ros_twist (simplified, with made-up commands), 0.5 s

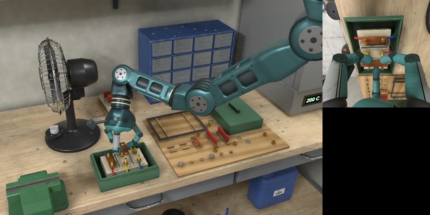R 557 140 93, 0 0 -100, 42 -91 0, 23, tips 0 -19 136, 16 9 136, -20 11 137. Base. Camera -69 836 833, 48 -70 -53, -82 -57 2

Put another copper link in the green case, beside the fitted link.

twist: {linear: {x: 0.003, y: 0.003, z: -0.021}, angular: {x: -0.01, y: 0.01, z: 0.05}}
gripper: {position: 0.009}
thumb: {thumb_x: 0.000, thumb_y: 0.000, thumb_z: 0.000}
index: {index_x: 0.000, index_y: 0.000, index_z: 0.000}
middle: {middle_x: 0.000, middle_y: 0.000, middle_z: 0.000}
cmd_vel: {linear: {x: 0.000, y: 0.000}, angular: {z: 0.000}}
